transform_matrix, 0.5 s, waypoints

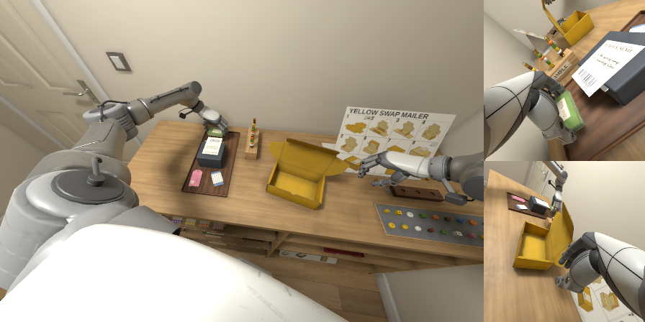R 567 -222 203, 6 13 -99, 42 90 14, 26, tips 15 30 134, 25 72 136, 7 72 136, -11 72 131. L 661 458 67, 13 -1 -99, -21 98 -3, 84, tips 10 -1 134, 25 -101 136, 6 -102 135, -11 -101 131. Base. Head 26 52. Camera 125 34 666, 55 27 -79, 44 -90 0
right matrix: -0.905 0.423 0.055 0.567 0.426 0.896 0.127 -0.222 0.004 0.138 -0.990 0.203; gripper: 0.026; thumb: 0.015 0.030 0.134; index: 0.025 0.072 0.136; middle: 0.007 0.072 0.136; ring: -0.011 0.072 0.131
left matrix: -0.969 -0.214 0.126 0.661 -0.217 0.976 -0.006 0.458 -0.122 -0.033 -0.992 0.067; gripper: 0.084; thumb: 0.010 -0.001 0.134; index: 0.025 -0.101 0.136; middle: 0.006 -0.102 0.135; ring: -0.011 -0.101 0.131
base: 0.000 0.000 0.000
head: 0.457 0.907

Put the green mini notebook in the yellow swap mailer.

right matrix: -0.904 0.423 0.057 0.567 0.427 0.895 0.128 -0.223 0.003 0.140 -0.990 0.203; thumb: 0.015 0.030 0.135; index: 0.024 0.071 0.135; middle: 0.007 0.072 0.135
left matrix: -0.970 -0.207 0.127 0.651 -0.209 0.978 -0.006 0.436 -0.123 -0.032 -0.992 0.203; gripper: 0.070; thumb: 0.011 -0.019 0.134; index: 0.025 -0.092 0.136; middle: 0.006 -0.097 0.135; ring: -0.011 -0.098 0.131
